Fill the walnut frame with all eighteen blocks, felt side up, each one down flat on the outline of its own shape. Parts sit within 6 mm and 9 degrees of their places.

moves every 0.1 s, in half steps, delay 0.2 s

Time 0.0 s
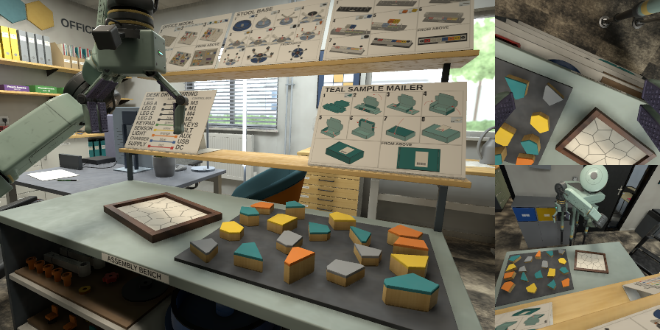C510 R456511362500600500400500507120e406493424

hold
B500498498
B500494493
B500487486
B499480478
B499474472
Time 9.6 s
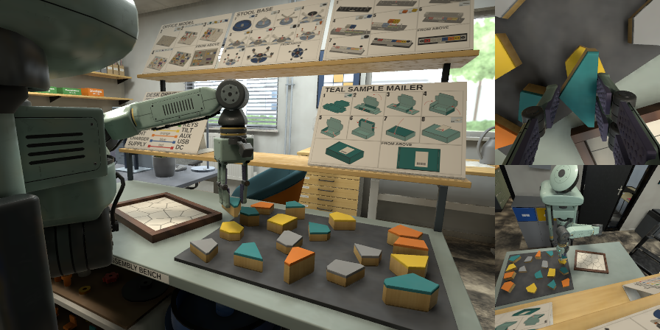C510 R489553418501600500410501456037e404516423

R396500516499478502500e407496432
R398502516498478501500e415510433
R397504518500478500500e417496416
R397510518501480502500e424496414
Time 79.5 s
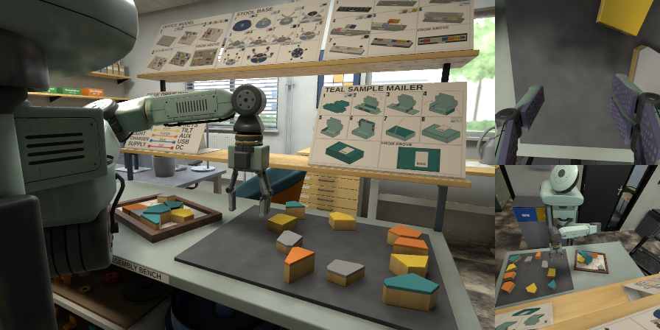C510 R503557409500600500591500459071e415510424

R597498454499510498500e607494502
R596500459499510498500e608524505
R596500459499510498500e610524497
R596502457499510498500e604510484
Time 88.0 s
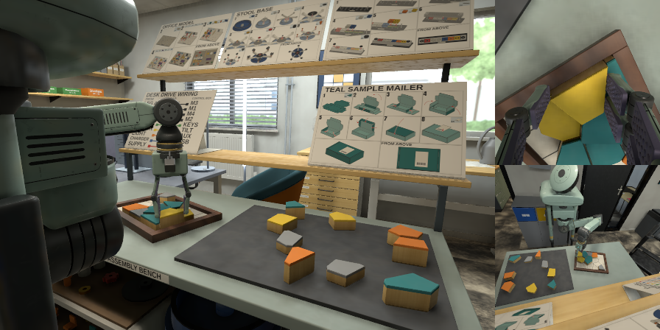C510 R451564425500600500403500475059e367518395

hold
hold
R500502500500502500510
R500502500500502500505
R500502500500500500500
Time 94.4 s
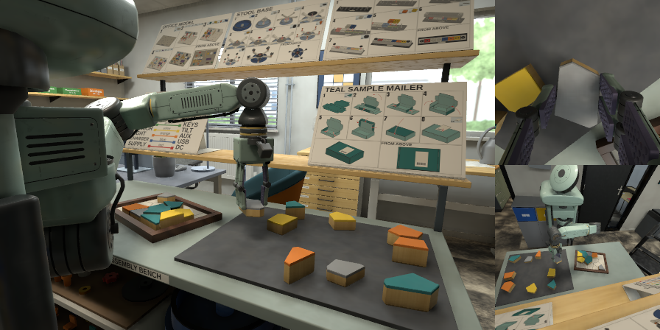C510 R502553414501600500408500461046e414508424

R451500531502418501500e452510485
R451500533500418500500
R450498534500416500500e453498476
R451498531501418502500e457506482
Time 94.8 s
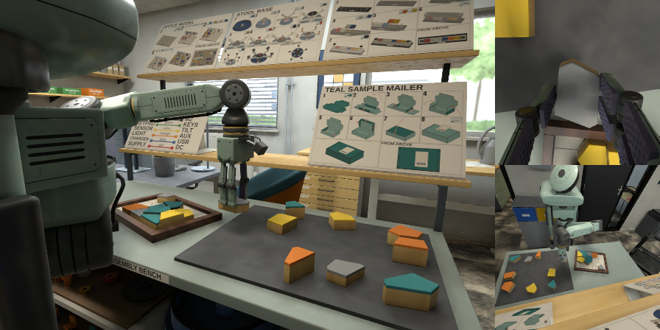C510 R491553421500600500447500415046e404508419

R451502531501418502500e460498477
R451500531501420502500
R449498532500418500500e460502477
R451500531500418500500e463508480
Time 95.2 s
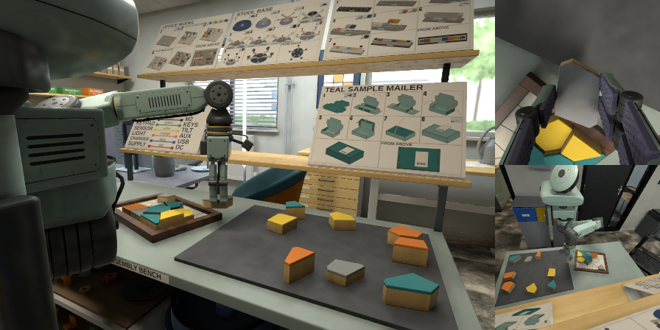C510 R480553428500600500506500400046e394508414

R453502533501418502500e466492470
R451500531501418502500e470500476
R451498531502420501500e469508480
R451500531502420499500
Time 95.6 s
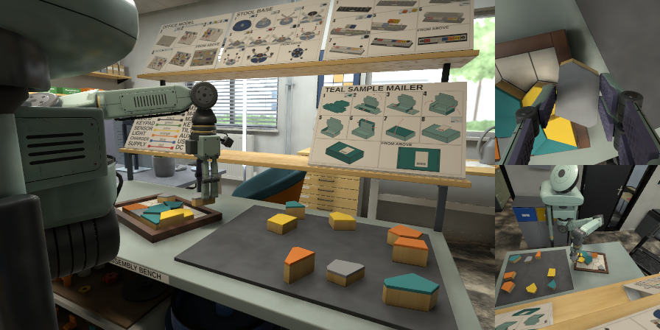C510 R470553435500600500563500422046e386507408

R451500531500418500500e474500476
R451498531500418500500e476510484
R451500533501418502500e479498479
R451500531501418502500e483484472
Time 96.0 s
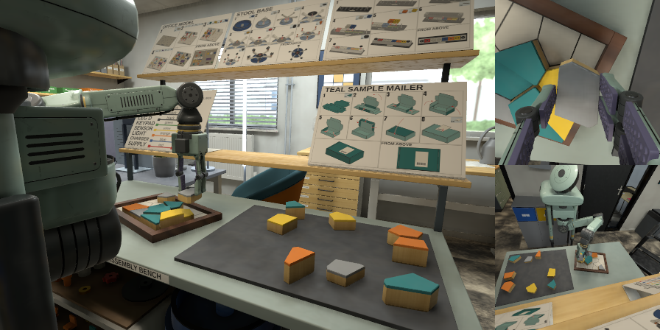C510 R459553441500600500596500471046e379507403

R451500531501416502500e482502480
R451500531502418499500e481508485
R451500531502420499500e482512489
R449500532500424500500e485514492
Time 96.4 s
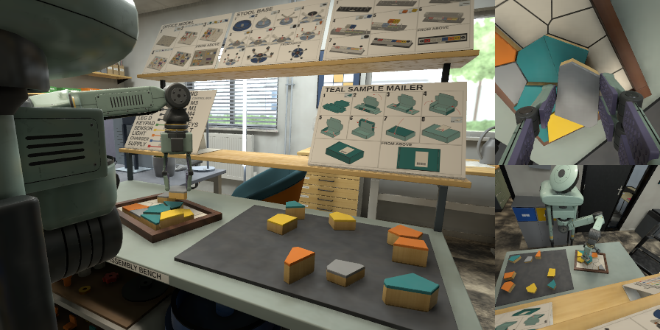C510 R448553448500600500595500533046e375507399

R451502531500430500500e488506489
R451504531501438502500e492496486
R451504531501450502500e492494486
R451510531500460500500
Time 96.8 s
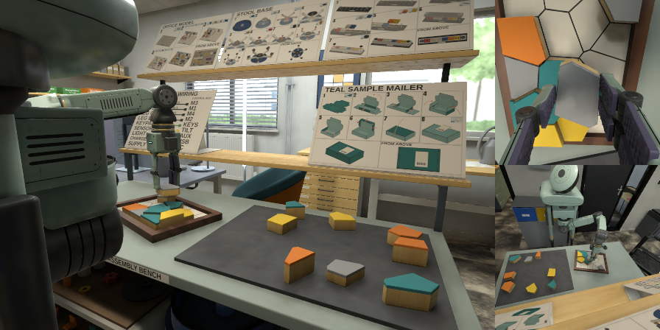C510 R438553455500600500564500577046e372510397

R455516530502470499500
R463528523502482501500
R474538516501490502500
R486538508
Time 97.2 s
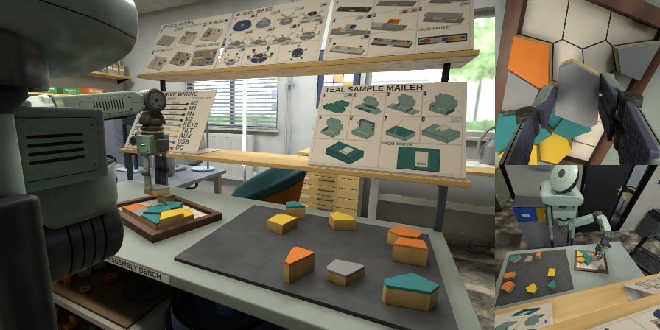C510 R428556462500600500540500592046e370509394

R497530503
R500518500
R502508499
R500502500
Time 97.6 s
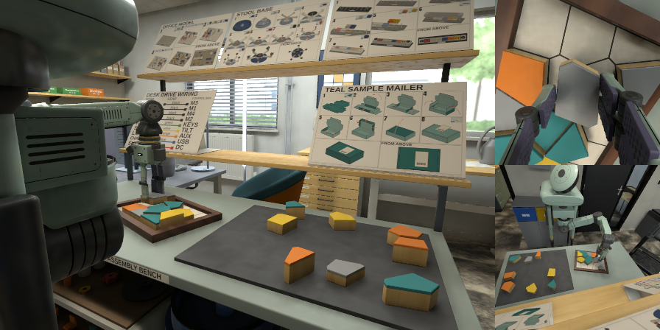C510 R425563463499600500537500593046e368512394

hold
R500500500
hold
R502500499499500498500
R500504500
R500510500499498498500
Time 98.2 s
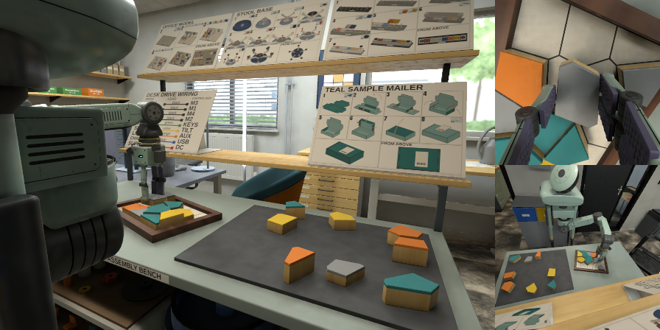C510 R425564463499600500538500593046e368513394

R500516500
R500518500
R500514500
R500508500
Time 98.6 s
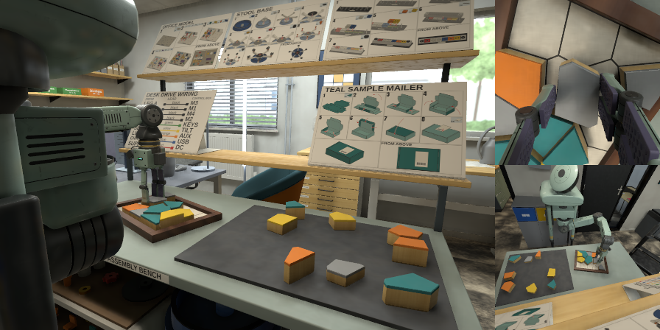C510 R425566463500600500537500593046e368514394

R500504500
hold
hold
R500502500500500500510
R500502500500500500505
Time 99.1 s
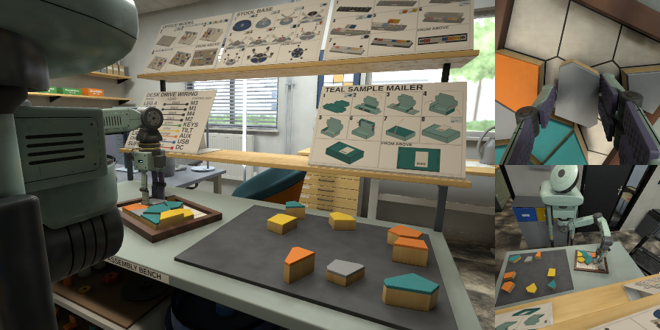C510 R425568463500600500537500593046e367515394

hold
hold
R500498500494500502500
R501496502485500506500
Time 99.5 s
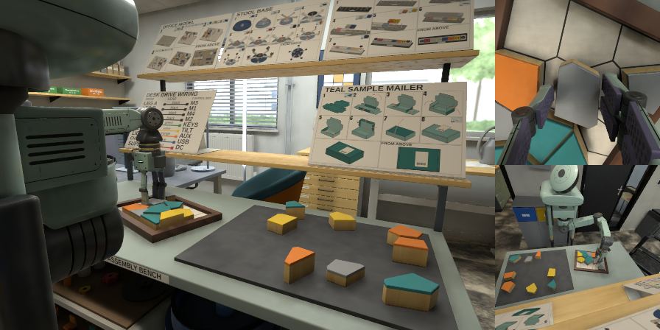C510 R425568463500600500537500593051e367515394

R501496504479500508500
R501494502476500509500
R500496500479500508500
R499498498
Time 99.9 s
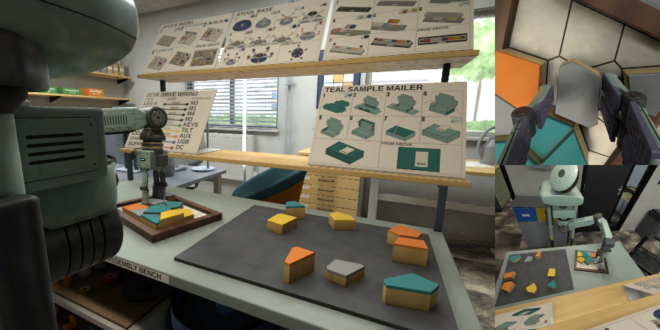C510 R425568464496600491537510593051e371514399

R498500492
R494500487
R494500485
R493500483
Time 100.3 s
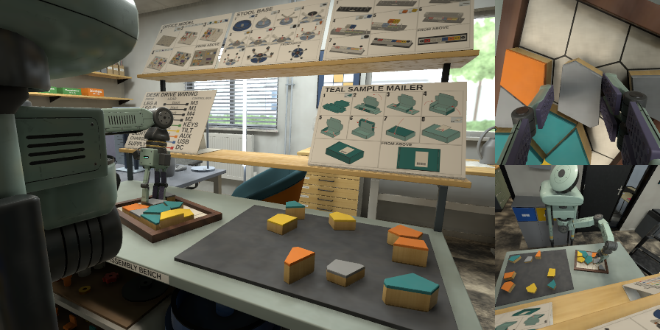C510 R425567463493598482536519591051e375513402

R494500487
R497500490
hold
hold
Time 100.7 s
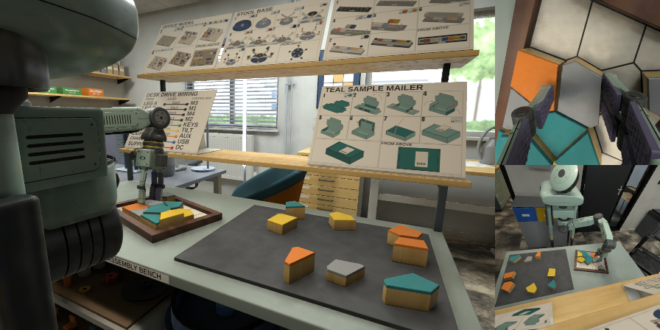C510 R424567460493598482536519591051e373513400

hold
R501498502
R501494502
R502480501
R507468496500502500512
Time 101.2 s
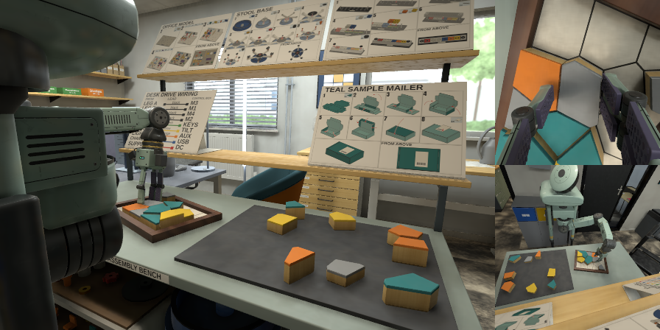C510 R424567460493598482536519591051e372513399

R526462482499510498500
R548462465499518496500
R563472454499526496500
R572486447500536492500
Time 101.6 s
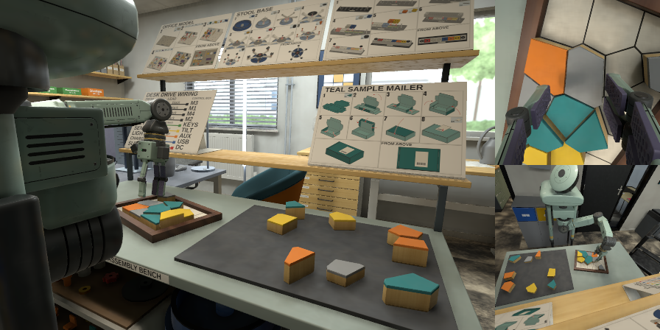C510 R428560457493598482541519589062e374510399

R575494444499550490500e507514517
R574498447498560488500
R576500446498566488500
R575502444498570488500
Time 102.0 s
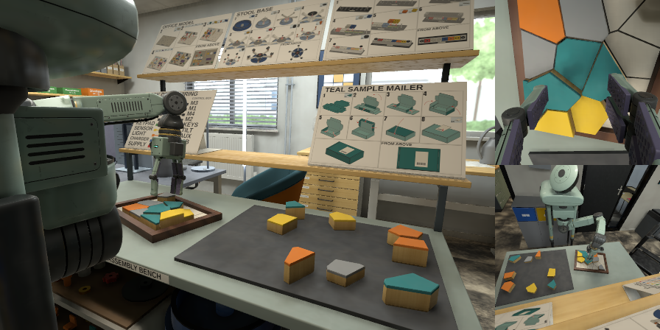C510 R443557445493599485567516572063e375509400

R575500444498572488500
R576500446498572488500
R576500446498572488500
R574500447499570490500
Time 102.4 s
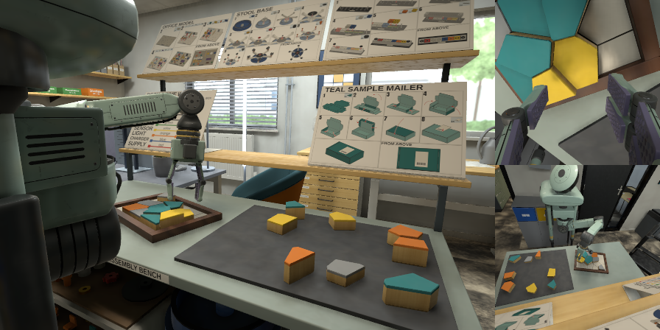C510 R459557434494599488596509528063e380513407

R575500444499570490500
R575500444499570490500e553494532
R575500444499572490500e559488528
R576500446500572492500
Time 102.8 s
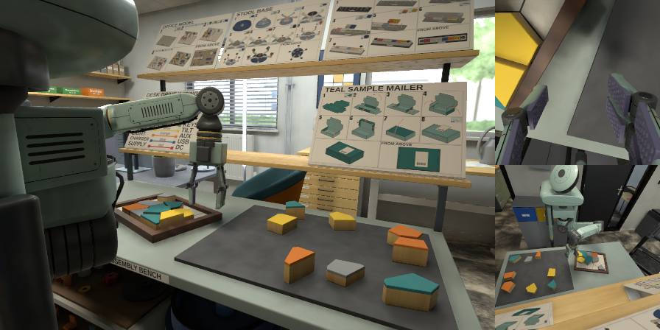C510 R476557422495599490597502475063e389516416

R574502447502570491500
R576502446502572491500
R577500444500572492500
R577498444500572494500
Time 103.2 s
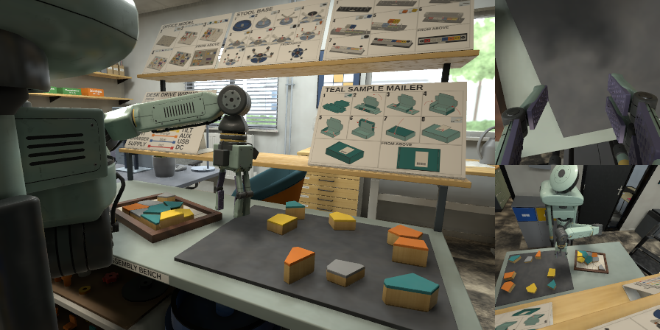C510 R492557410497600493570497429063e404515423

R576500446502572493500
R574500447502572493500
R573500445503572495500
R575500444503572495500e591482496
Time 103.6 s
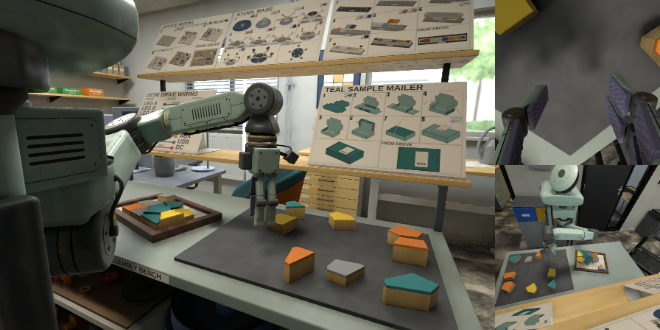C510 R508557398498600496523496403063e424517429

R577502444503570495500e588478488
R576500446503564495500
R576502446501556498500
R574504447501546498500
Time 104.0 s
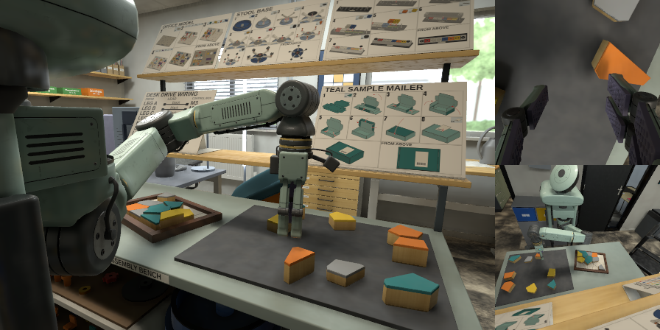C510 R524557386499600499470498405063e445515429

R567508451501532498500
R558514458501524498500
R536520475
R516522489499504498500
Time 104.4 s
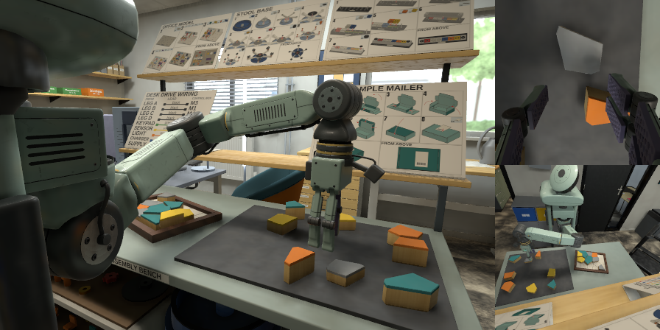C510 R540558374499600500442500418063e465516424

R503514497
hold
hold
hold
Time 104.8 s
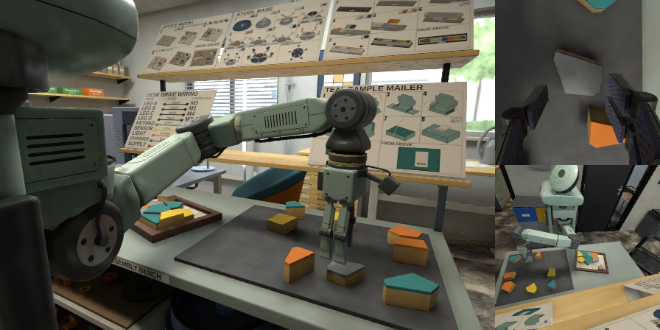C510 R543562372500600500439500421063e470517423

R497502497
R496508495
R497520497
R498530499
R500530500
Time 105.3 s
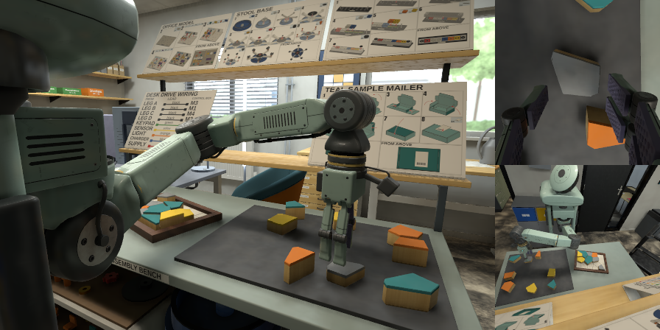C510 R543562371500600500439500421063e470517423

R500526500
R500518500
R500510500
hold
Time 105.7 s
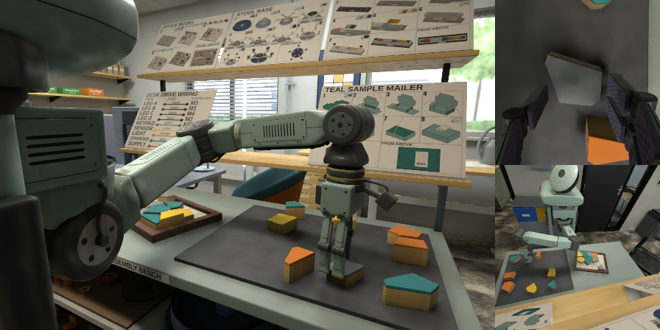C510 R543569371500600500439500421063e470520424

hold
R500500500500502500460
R500500500500502500460
R500500500500500500460
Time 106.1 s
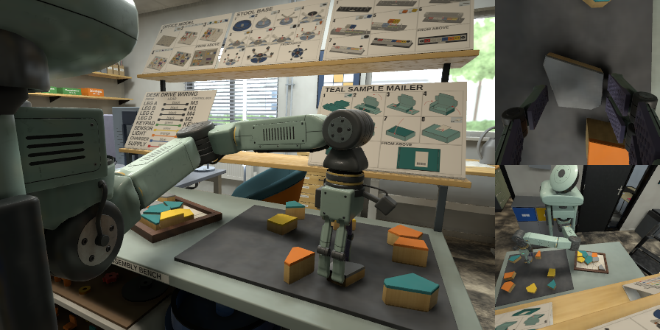C510 R542570371500600500439500421063e470521424

R500500500500498500460
R500500500500500500460
R500500500500500500490
R500498500500500500490
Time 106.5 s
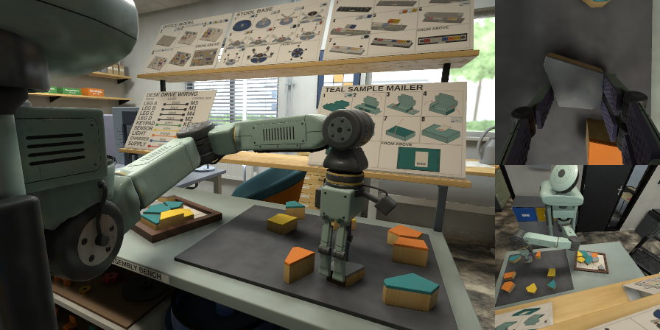C510 R542570371500600500439500421051e470521424

R500484500500500500490
R500464500
R497444503
R489434512
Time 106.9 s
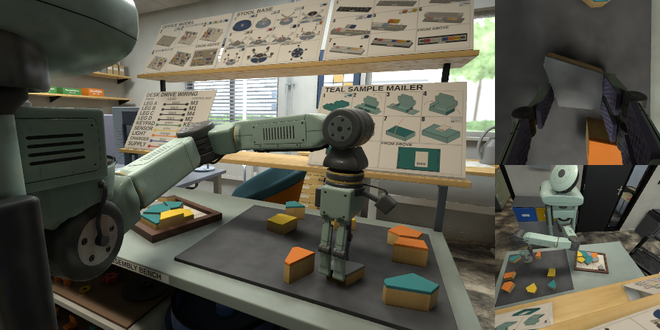C510 R542569371500600500439500421051e470520424

R465446531500504500500
R441464553500508500500
R424482567501512502500
R419492570501514502500e396498523
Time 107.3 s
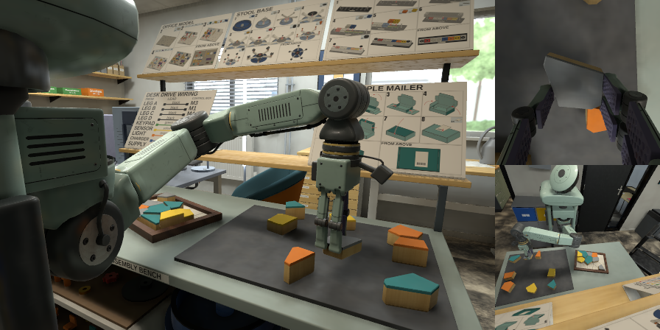C510 R539556374501600500438500422051e466515424

R417498573501518502500e391500518
R415500573501522502500e388498508
R415502573501524502500e388502502
R414500576501524502500e383496491
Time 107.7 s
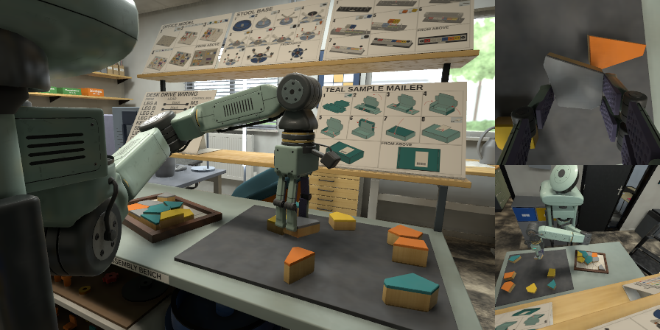C510 R522554389501600500430501429051e444516429

R416500575501524502500e389500485
R416500575501524502500e393500478
R416500575500524500500e398502472
R415500573500522500500e406498465
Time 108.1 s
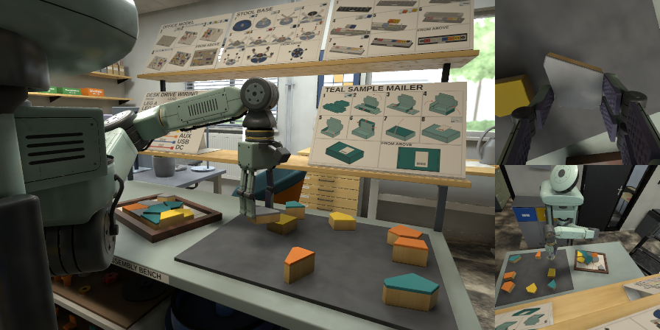C510 R504554405501600500418501442051e419516428

R417500573501522502500e412502464
R417500573501524502500e423498460
R417500573501524502500e429498458
R416500575501524502500e435494457
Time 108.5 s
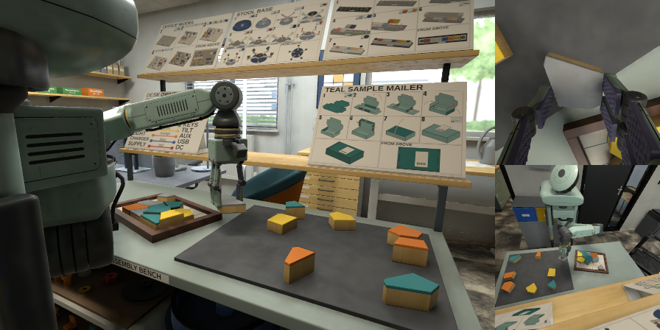C510 R486554421501600500410501457051e398517421

R416500575501524502500e444494458
R415498573502524499500e452502464
R417500573502524499500e458498464
R416500575501524502500e466500470
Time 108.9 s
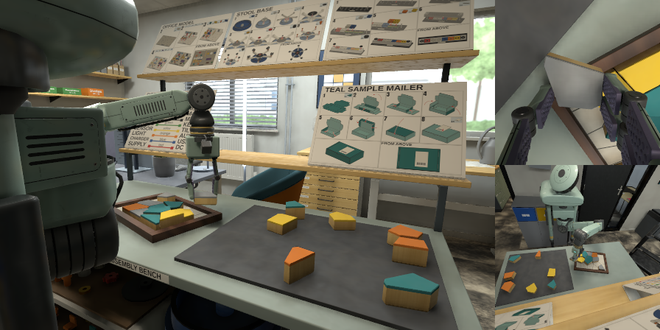C510 R467554437500600499403500474051e384516412

R418500575501524502500e475504478
R418502575502524501500e481490477
R417504573502520501500e484492480
R421506572502516499500e489506493
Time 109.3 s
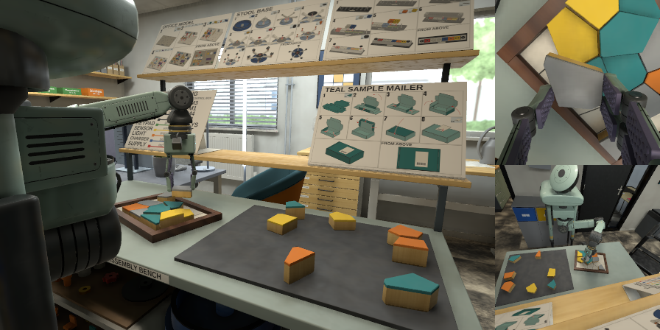C510 R449554453500600499400500491051e376517406

R433518562500514500500
R446526550501510502500
R469530528502506501500
R489526512
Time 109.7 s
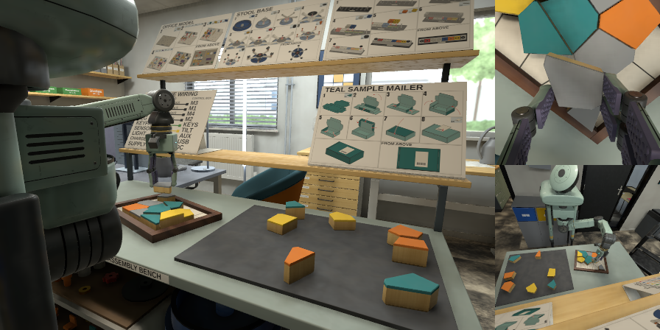C510 R432556468501600499400501505051e374518403

R499520504
R502510501
hold
R502500499
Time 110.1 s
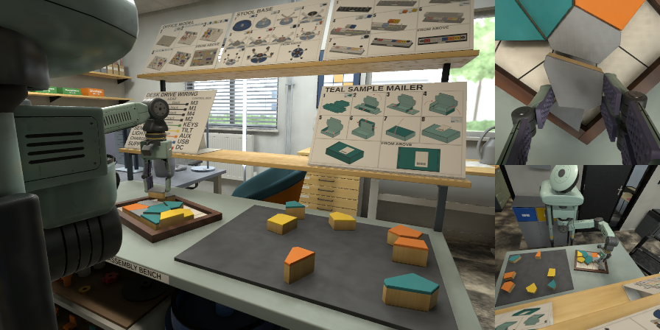C510 R428561472500600500400500507051e372521404

hold
hold
R500504500498500501500
R500510500
R500520500
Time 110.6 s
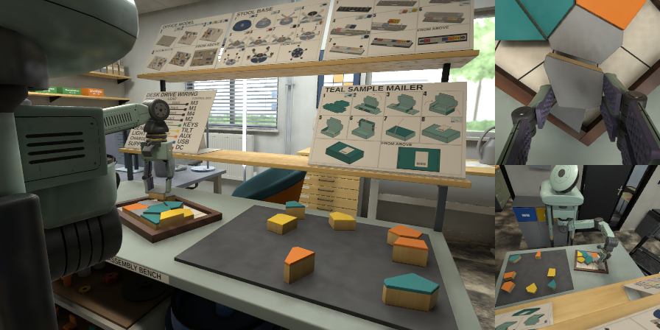C510 R428562472500600500400500507051e372522404

R500526500
R500526500
R500522500
R500514500
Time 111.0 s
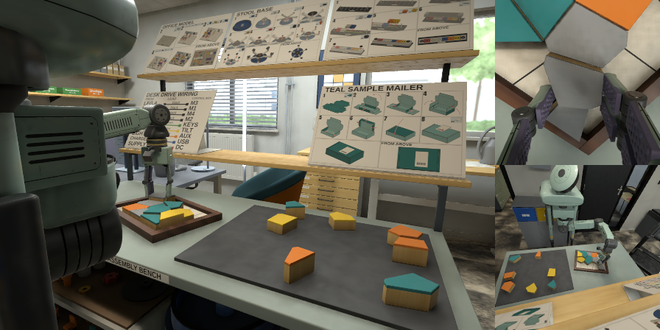C510 R428566472500600500400500507051e372523404

R500508500
hold
hold
R500502500500500500510
R500502500500500500505
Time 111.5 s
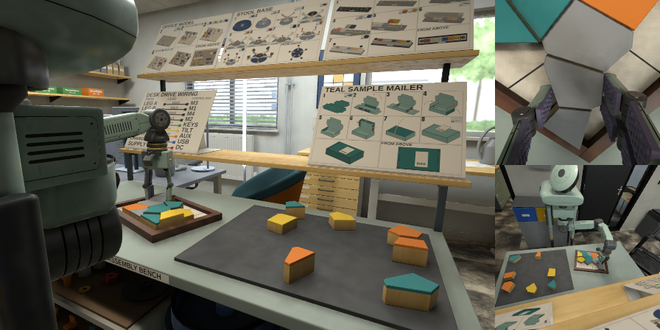C510 R428569472500600500400500507051e371525404

R500502500
hold
R500490500
R500474500
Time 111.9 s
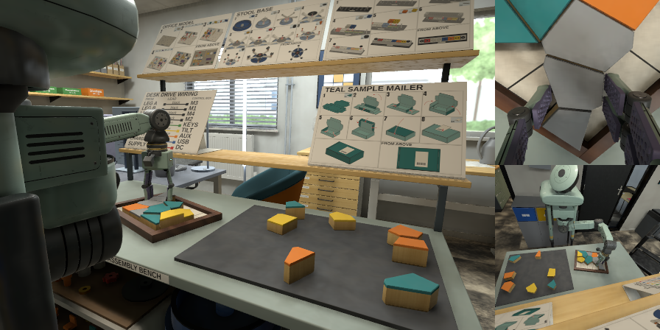C510 R428569472500600500400500507056e371525404

R510458497
R529444493
R557446487500502500511
R584464479
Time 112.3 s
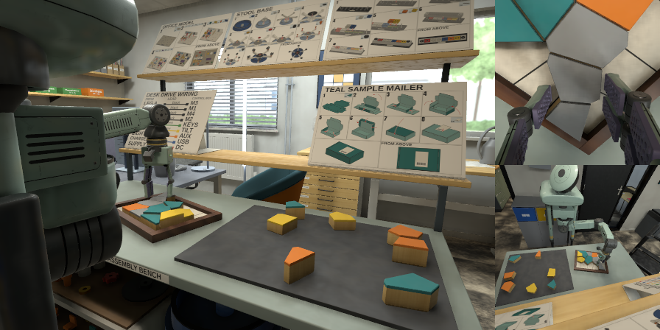C510 R429564472500600500400500507056e372523404

R601480476500502500500
R610490476500504500500
R608498476
R609500474500504500500
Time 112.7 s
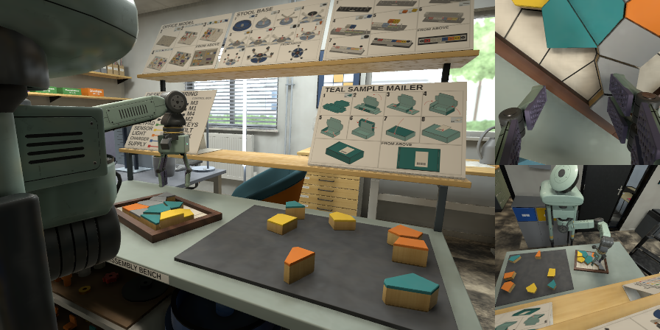C510 R445556468500600500400500508067e380517410

R609500474
R609500474499504498500
R608500476
R606500477e574486526
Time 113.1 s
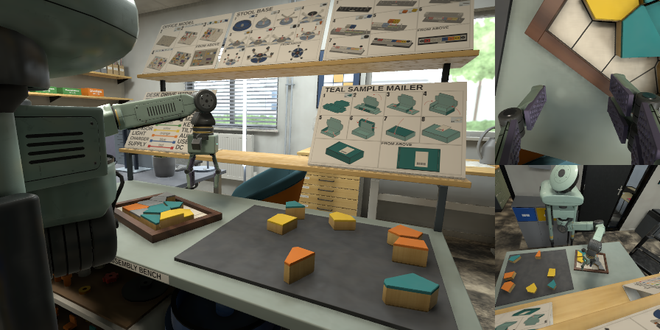C510 R469555462499600500401499511067e394514418

R609500474500504500500
R609500474
R609500474501504498500
R607500474501504498500
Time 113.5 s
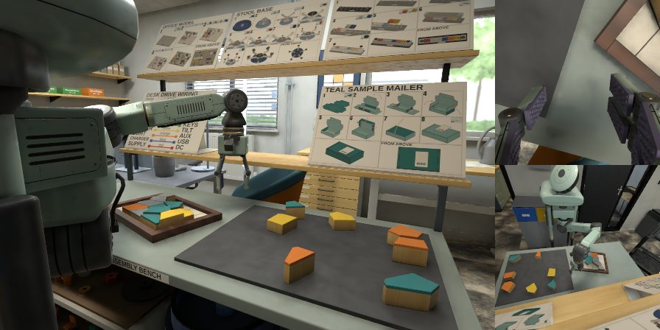C510 R492555457499600499401499513067e410512424

R606502477
R608502476502502499500
R601506476
R585510479499502498500
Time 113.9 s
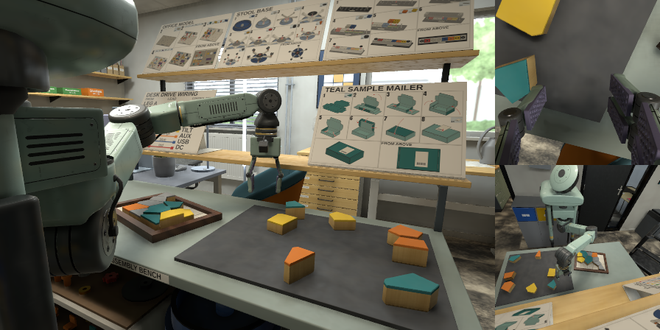C510 R516555451500600500401500516067e431511428

R561516486499502498500
R531520493
R512518498
R502510499
